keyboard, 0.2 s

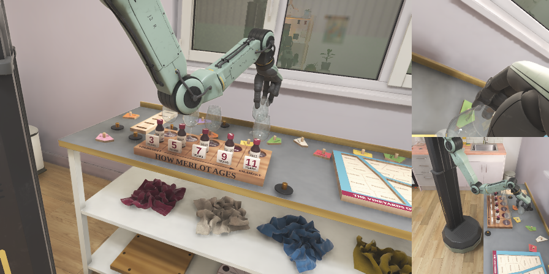R 244 241 995, 1 100 1, 64 -1 77, 46, tips 19 19 149, 31 85 150, 8 84 150, -13 51 67. Base. Camera 436, 3 38 93, 100 -8 0

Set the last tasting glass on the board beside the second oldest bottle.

> a43 r3 s17 x15
